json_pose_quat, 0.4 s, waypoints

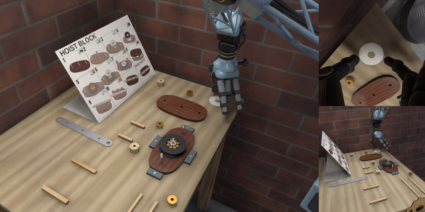R 636 -152 41, 1 -1 -100, -86 50 -1, 60, tips 0 -43 176, 30 125 156, 0 40 178, -30 124 157. Camera 160 645 688, 56 -54 -63, -68 -73 2
{"arm": {"position": [0.636, -0.152, 0.041], "rotation": [0.001, -0.499, 0.867, -0.007], "gripper": 0.060, "thumb": [0.000, -0.043, 0.176], "index": [0.030, 0.125, 0.156], "middle": [0.000, 0.040, 0.178], "ring": [-0.030, 0.124, 0.157]}}

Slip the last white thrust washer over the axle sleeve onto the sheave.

{"arm": {"position": [0.636, -0.151, 0.022], "rotation": [0.000, -0.499, 0.866, -0.007], "thumb": [0.000, -0.042, 0.176], "index": [0.030, 0.125, 0.157], "middle": [0.000, 0.041, 0.178], "ring": [-0.030, 0.125, 0.157]}}
